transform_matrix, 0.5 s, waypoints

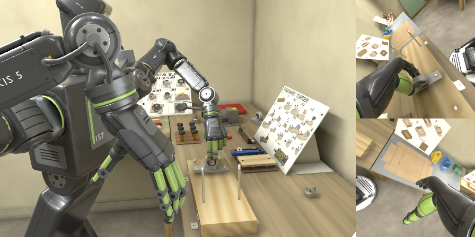R 384 -309 1168, -34 -10 -94, 90 27 -35, 96, tips 15 -12 123, 21 106 124, 4 106 125, -13 107 122, -28 104 102. L 270 342 937, 1 1 -100, -50 87 0, 13, tips 15 -32 124, 23 -60 126, 7 -61 125, -10 -42 56, -22 -41 51. Base. Camera 629 -646 1407, -42 86 -29, 90 43 -5
right matrix: -0.289 0.896 -0.337 0.384 0.957 0.270 -0.102 -0.309 -0.001 -0.352 -0.936 1.168; gripper: 0.096; thumb: 0.015 -0.012 0.123; index: 0.021 0.106 0.124; middle: 0.004 0.106 0.125; ring: -0.013 0.107 0.122; little: -0.028 0.104 0.102
left matrix: -0.868 -0.496 0.007 0.270 -0.496 0.868 0.007 0.342 -0.010 0.003 -1.000 0.937; gripper: 0.013; thumb: 0.015 -0.032 0.124; index: 0.023 -0.060 0.126; middle: 0.007 -0.061 0.125; ring: -0.010 -0.042 0.056; little: -0.022 -0.041 0.051
base: 0.000 0.000 0.000

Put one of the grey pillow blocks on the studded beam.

right matrix: -0.289 0.896 -0.336 0.384 0.957 0.270 -0.102 -0.309 -0.001 -0.352 -0.936 1.169
left matrix: -0.868 -0.496 0.008 0.269 -0.496 0.868 0.008 0.341 -0.011 0.003 -1.000 0.931; gripper: 0.001; thumb: 0.017 -0.050 0.118; index: 0.022 -0.050 0.122; middle: 0.006 -0.053 0.121; little: -0.021 -0.041 0.052
